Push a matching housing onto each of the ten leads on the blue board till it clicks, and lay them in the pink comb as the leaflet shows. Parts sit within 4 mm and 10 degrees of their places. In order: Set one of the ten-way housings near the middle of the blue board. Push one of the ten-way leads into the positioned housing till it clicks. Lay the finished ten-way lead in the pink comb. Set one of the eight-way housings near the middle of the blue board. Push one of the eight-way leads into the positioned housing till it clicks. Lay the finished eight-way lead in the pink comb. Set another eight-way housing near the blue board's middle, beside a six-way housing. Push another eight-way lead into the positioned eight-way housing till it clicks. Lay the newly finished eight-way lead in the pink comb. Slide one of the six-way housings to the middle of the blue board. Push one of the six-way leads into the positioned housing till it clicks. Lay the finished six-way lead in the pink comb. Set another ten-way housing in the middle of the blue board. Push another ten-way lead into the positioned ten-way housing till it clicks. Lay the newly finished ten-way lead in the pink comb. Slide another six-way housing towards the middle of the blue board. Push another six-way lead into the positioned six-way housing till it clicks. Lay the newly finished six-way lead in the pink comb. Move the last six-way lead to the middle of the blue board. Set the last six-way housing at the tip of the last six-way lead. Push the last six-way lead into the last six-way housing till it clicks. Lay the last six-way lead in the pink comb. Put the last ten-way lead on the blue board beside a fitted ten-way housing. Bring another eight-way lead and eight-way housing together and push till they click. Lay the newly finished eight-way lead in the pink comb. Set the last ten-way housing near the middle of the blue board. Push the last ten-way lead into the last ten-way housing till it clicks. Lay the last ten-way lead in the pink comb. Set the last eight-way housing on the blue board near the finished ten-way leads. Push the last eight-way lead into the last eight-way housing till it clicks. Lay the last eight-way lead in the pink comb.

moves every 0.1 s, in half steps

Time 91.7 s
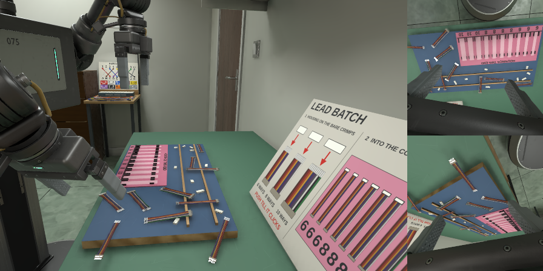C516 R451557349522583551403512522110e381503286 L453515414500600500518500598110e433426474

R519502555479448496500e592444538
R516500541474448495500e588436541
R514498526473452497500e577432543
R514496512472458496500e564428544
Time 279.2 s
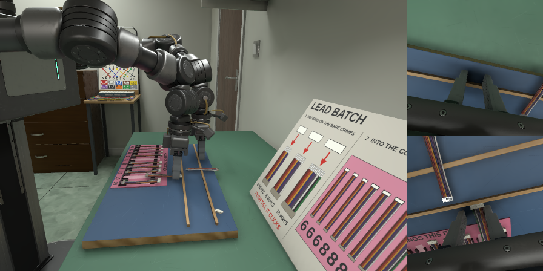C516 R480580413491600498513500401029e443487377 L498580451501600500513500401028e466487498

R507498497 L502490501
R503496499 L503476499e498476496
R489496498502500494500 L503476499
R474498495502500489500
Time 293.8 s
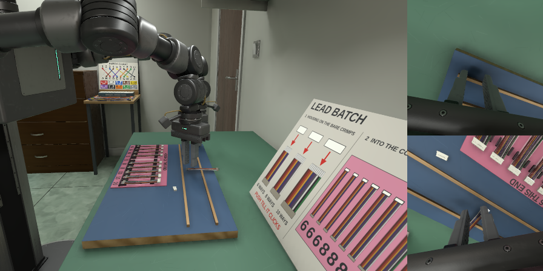C516 R490573418500600500427500568020e454482373 L494577479500600500530500405028e454483519

R507502522500612500500e501506524
R507502522500608500500e501508524
R506504516500588500500e501508517
R504504512500562500500e502516508
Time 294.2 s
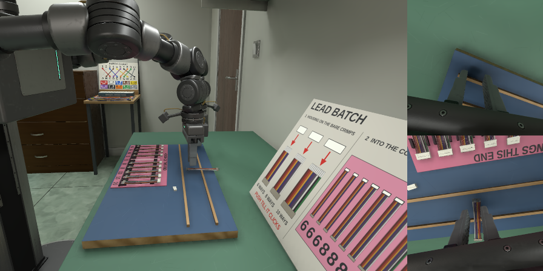C516 R491573422500600500484500599020e454483378 L494577479500600500530500405028e454483519

R501504506500532500500e501508503
hold
hold
hold
hold
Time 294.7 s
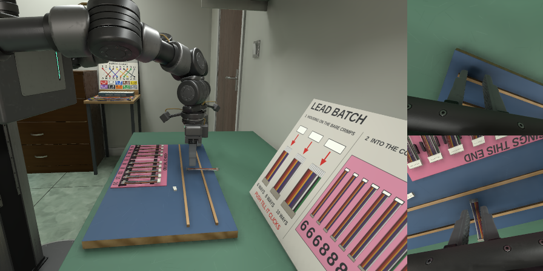C516 R492574423500600500493500600020e454485379 L494577479500600500530500405028e454483519

R500510500
R500520500
R500522500
R500518500
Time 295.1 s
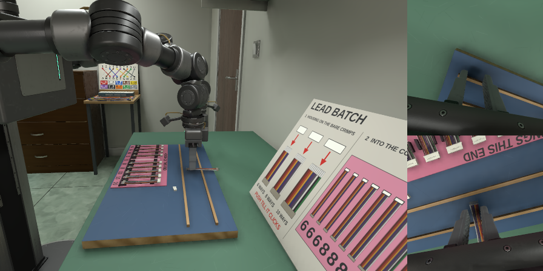C516 R492577422500600500493500600020e454487379 L494577479500600500530500405028e454483519

R500512500
R499508502
hold
R500502500501500498480
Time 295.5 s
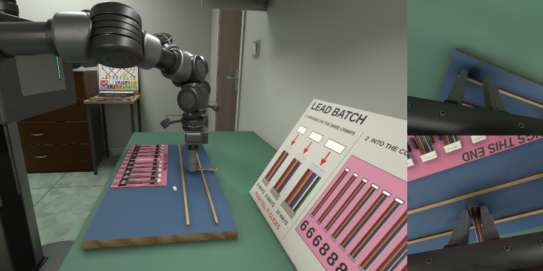C516 R492579423500600500493500600020e454488379 L494577479500600500530500405028e454483519

hold
R498500499500500500500
hold
R500498500
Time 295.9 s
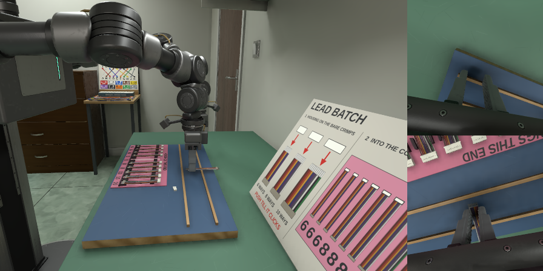C516 R491579423500600500493500600013e454488379 L494577479500600500530500405028e454483519

R500490500
R502482497
R502476482
R503476462 L501498496
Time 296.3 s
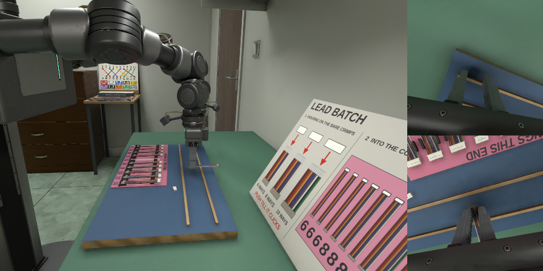C516 R492576422500600500493500600013e454486378 L494577479500600500530500405028e454483519

R508480433 L504490476500502500500
R511486409 L509480449500506500500
R515492393 L518478409500512500500
R514498394 L522484378500516500500
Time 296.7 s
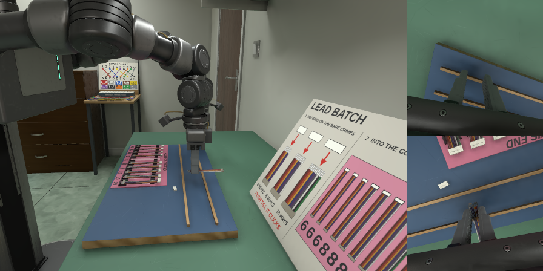C516 R494573403500600500493500600013e453484364 L497574467500600500525500403028e455482510

R510500416e489490443 L525498359501518498500
R507500442500496500500 L526510364501518498500
R500498471500480500500 L522520390500514500500
R490500489500460500500 L514524423500510500500
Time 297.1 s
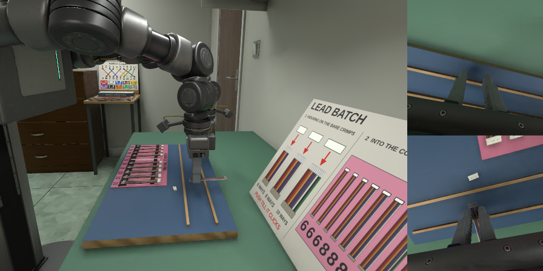C516 R495573393500600500488500599013e452482355 L501575444499600500515500401028e451489478

R481500500498428499500 L509524461
R477498502498400499500 L504522486
R474498500500386500500e494470491 L502516501
R471498500500380500500e492466490 L502510501
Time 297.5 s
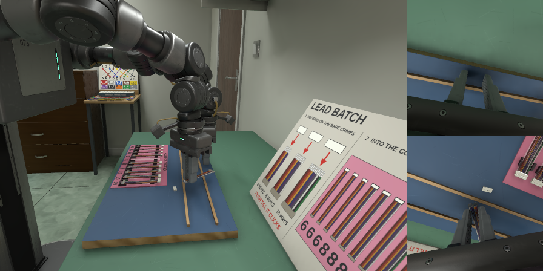C516 R491573393500600500433500575013e451478353 L502580440499600500513500401028e448495469

R471500498500380500500e493468493 L500506500
R471500498500380500500e492468495
R472500499502382501500e494482491 L500500500
R471500500500380500500e494490487
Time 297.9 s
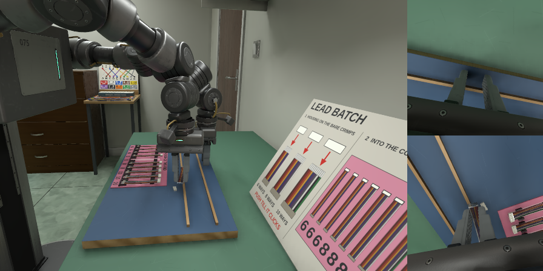C516 R485573392500600501400500492013e449473352 L502580440500600500513500401028e448495469

R472498499500380500500e494492487
R472498499500380500500e494494487
R472500499500380500500
R471502500500382500500e495498485
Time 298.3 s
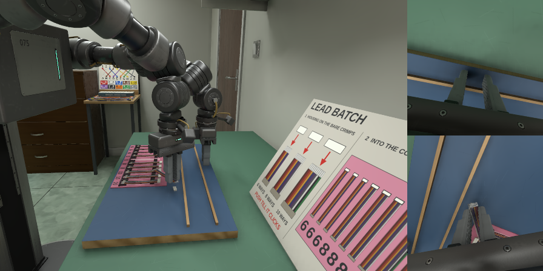C516 R479573392500600500438500422013e448472349 L502580439500600500513500401028e447495468

R472506499500380500500e497496491
R472512499500386500500e498496496
R478518497500406500500e499502497
R486522500500436500500e503524492
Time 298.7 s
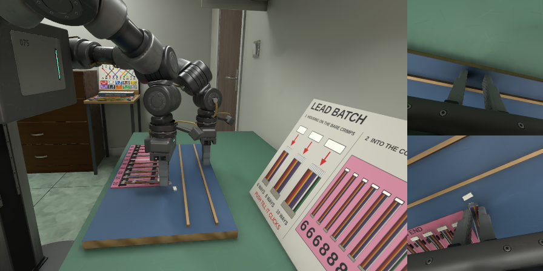C516 R474576392500600500503500400013e448471348 L502580439500600500513500401028e447495468

R493524500500466500500e504528491
R497524501e506526499
R500516500500498500500
R499512502
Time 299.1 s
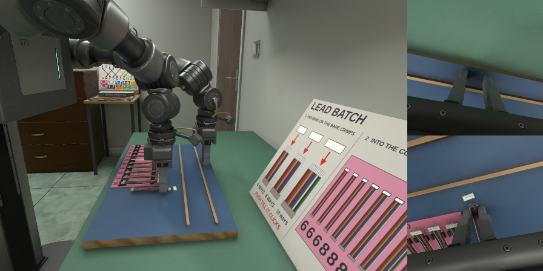C516 R474580392499600500513500401013e449476347 L502580439500600500513500401028e447495468

hold
hold
hold
R503498502 L494500501
R507498507 L490500501500502500500
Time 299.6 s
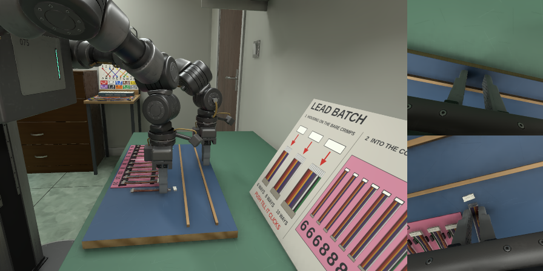C516 R474580392499600500513500401013e449476348 L502580439500600500513500401028e448495469

R510498507 L487498498
R511500505 L488498500
R512500500 L491498499
R513500502 L496500499
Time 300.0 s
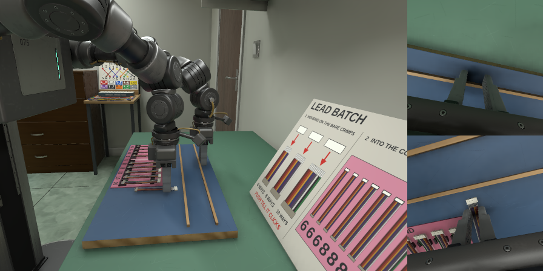C516 R476580393499600500513500401013e449477349 L500580439500600500512500401028e449493472

R513500502
R512500503
R511500502500498500500
R511500502 L498504499
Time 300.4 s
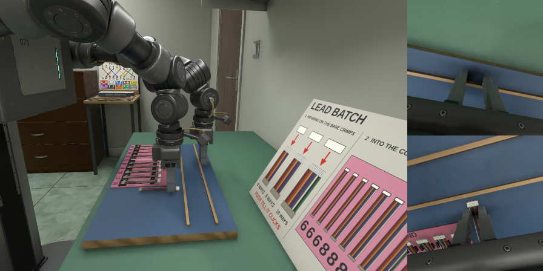C516 R479580393499600500513500401013e450477351 L500580439500600500512500401028e449493472

R512500500 L498506499
R512500500 L497506501
R513500502 L496510499500500500500
R511500502499500497500 L493512500
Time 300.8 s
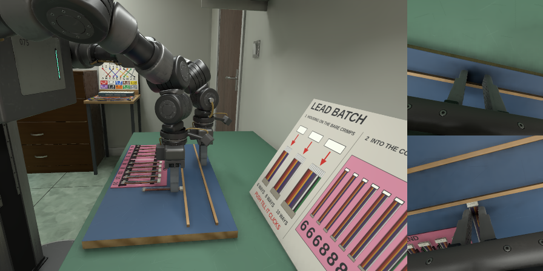C516 R481580393499600500514500401013e450477352 L500580439500600500513500401028e449493472

R512500503 L491516499
R517498504501500496500 L489518498
R519498503 L487522498
R524498504502502494500 L485524497
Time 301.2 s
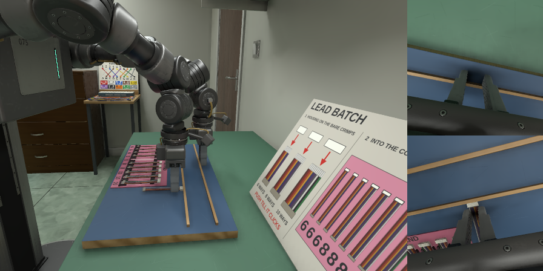C516 R481580393498600500514500401013e450478353 L500580439502600500513500401028e450493473

R528500504501502491500 L482528498
R533500505 L479530499
R537498505502500489500 L478530497
R537498505502500489500 L476530496
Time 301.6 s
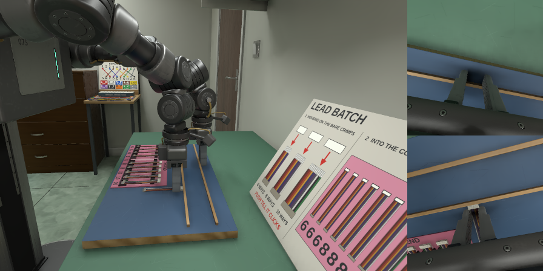C516 R482580394498600500513500401013e451478353 L500580439503600500513500401028e450492474

hold
R533498505 L478530497
R519498503500500493500 L486526500
R509498501499500497514 L493518500
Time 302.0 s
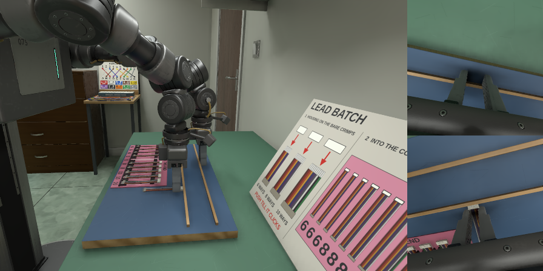C516 R482580394498600500514500401013e451478353 L500580439504600500513500401028e450492474

R506498502501500498506 L497514501
R506498502 L500506500
R507496500 L502490501
R504494498 L504474505
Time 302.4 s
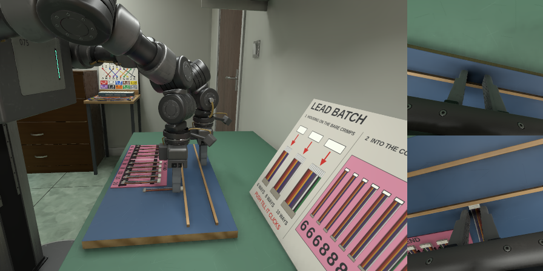C516 R482580394498600500514500401020e451478353 L500580439500600500513500401028e449493472

R491494499 L501464520
R474494495501502496500 L496468543
R460498495 L490478574
R462500497499500497500 L487484601
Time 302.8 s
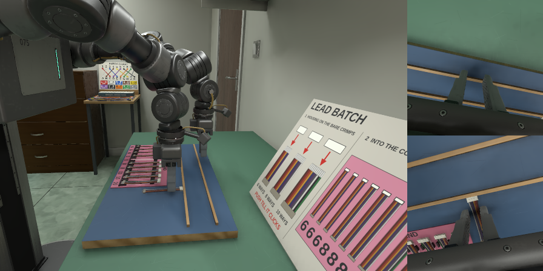C516 R478579393500600500513500401019e449477349 L499574446500600500513500401028e452486483

R475504498 L485490619
R488508500500500500481 L484496623
Re501498503 L485500619e499482623
L486500613e492482612
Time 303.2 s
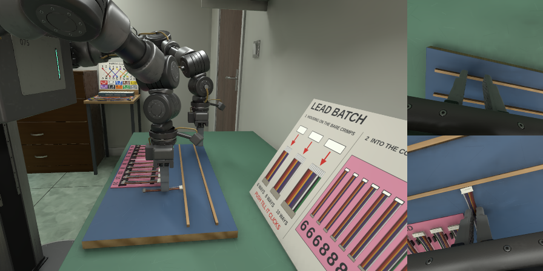C516 R475580393500600500513500401000e449477348 L496573470500600500512500401028e455482510

R500504500 L488500592
L488502566500500500522
L476496537
R498502499 L456488527
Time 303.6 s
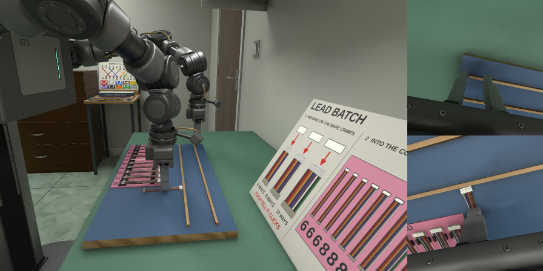C516 R475580393500600500513500401000e449476348 L493573484501600500512500401029e453480524

R494492498 L422480528
R487478501 L394474538
R483468522 L376470543e463470590
R477468547 L373466544
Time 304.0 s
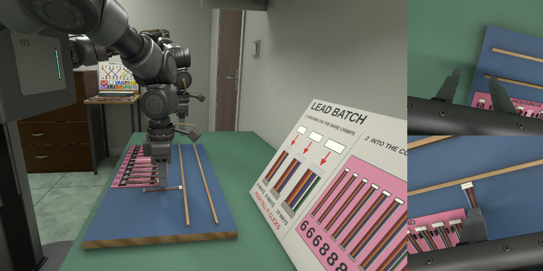C516 R473576394500600500513500401000e448474348 L475568491501600500512500401050e447475541

R464476584 L373468544501500503500
R455484614 L373470544e456458564
R447492633 L375470545e454452556
R445496636 L376470543e455458552
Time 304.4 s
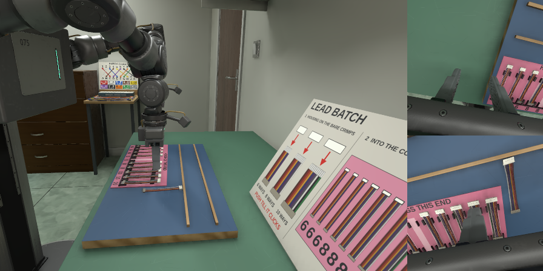C516 R465573414500600500513500401000e451472363 L450562500501600500512500401050e438468554

R445502636 L401476535e463476543
R446508630 L430484523e476486530
R456514605 L464492512e488494514
R472516572 Le497496505
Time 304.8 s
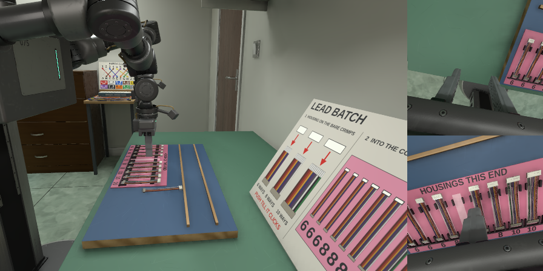C516 R454574439500600500513500401000e452474385 L435558505501600500512500401050e433464560

R486518536
R495516511
R498510499
R500504500
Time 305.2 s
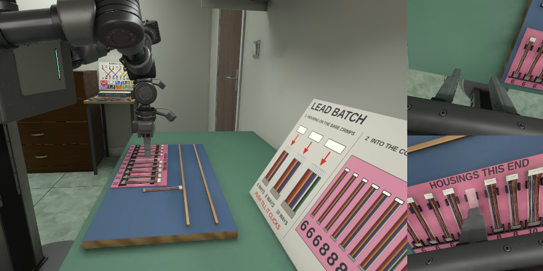C516 R453577443500600500513500401000e452477390 L435558505500600500512500401050e433464560

hold
hold
hold
R510488478500498500517
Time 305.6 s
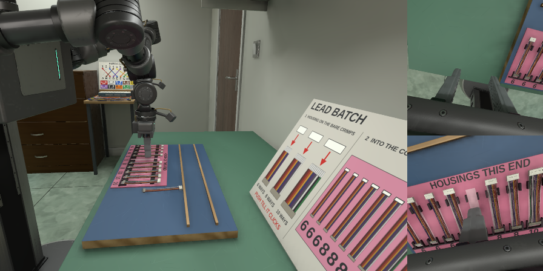C516 R453577443500600500513500401000e452477390 L435558505500600500512500401050e433464560

R520478451
R536474411500496500500
R546482385500494500500e498474396
R556490367500494500500e493478383
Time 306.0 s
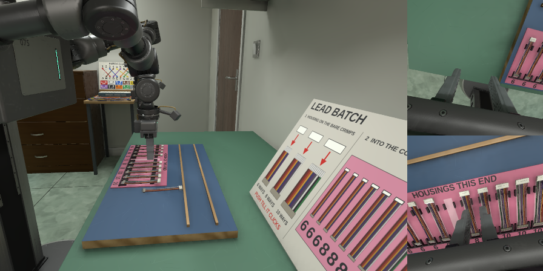C516 R457573432500600500515500401017e452473376 L435558505500600500512500401050e433464560

R554498366500494500500e488486387
R554502366500494500500
R552502372500494500500
R542504396
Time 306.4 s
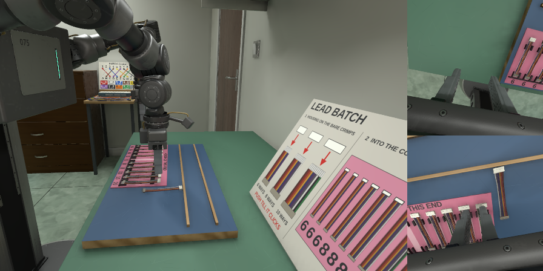C516 R470573402500600500520500402017e449471353 L435558505500600500512500401050e433464560

R530504429500498500500
R515504462498498499500
hold
hold
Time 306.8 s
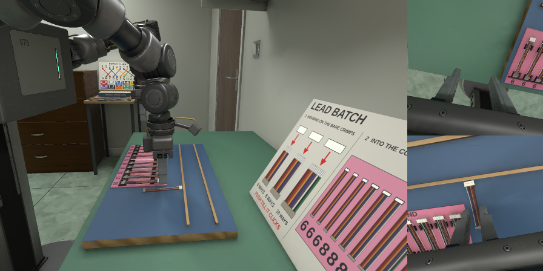C516 R473574392500600500521500402017e447472347 L435558505500600500512500401050e433464560

hold
R500500500
R503506499
R506518502500502500500
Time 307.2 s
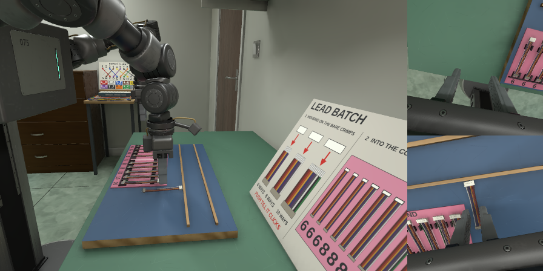C516 R474574392500600500521500402017e448472347 L435558505500600500512500401050e433464560

R505528503499504502500
R502532501
R500524500
R498516499
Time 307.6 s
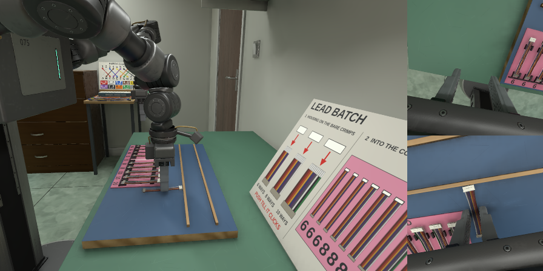C516 R474580393499600500519500402017e449476348 L435558505500600500512500401050e433464560

R500506500
hold
R500500500500500500483
hold
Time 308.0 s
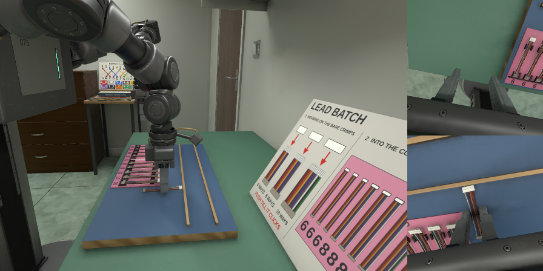C516 R474580393500600500519500402017e449477348 L435558505500600500512500401050e433464560

hold
hold
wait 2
R500494500
R500482500
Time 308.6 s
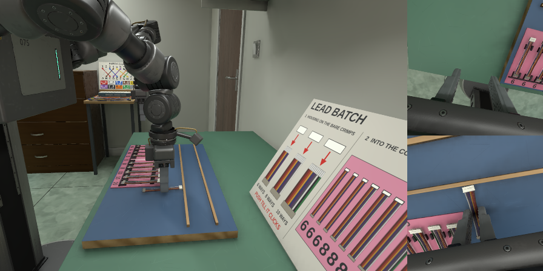C516 R474580393500600500519500402013e449477348 L435558505500600500512500401050e433464560

R495470511
R486468532e500472519
R472472565500502500500e507474545
R458478601500504500500
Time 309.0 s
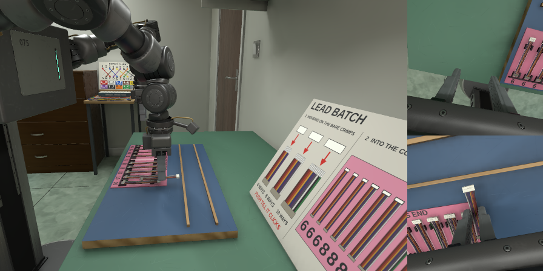C516 R471574401500600500518500402013e449472352 L435558505500600500512500401050e433464560

R446486627501504498500
R442494634500504500500
R440500635500506500500
R443506635
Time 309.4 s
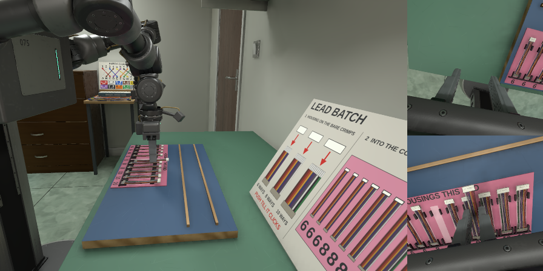C516 R460573427500600500515499401013e452473372 L435558505500600500512500401050e433464560

R451512616501504498500e501514605
R461514589e495512588
R477516554
R489518524
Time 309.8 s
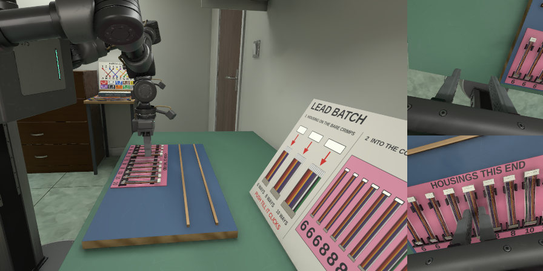C516 R453575443501600500514500401013e452475390 L435558505500600500512500401050e433464560

R498514503
hold
R501500498500502500500
hold
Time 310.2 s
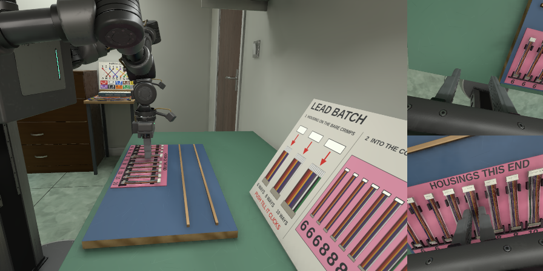C516 R453577443501600500513500401013e452477390 L435558505500600500512500401050e433464560

hold
R500506500
R501512498
R501514498
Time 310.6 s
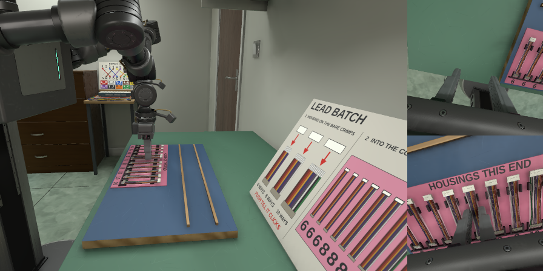C516 R453579443501600500513500401013e452478390 L435558505500600500512500401050e433464560

R500508500500500500515
R500504500500500500506
hold
hold
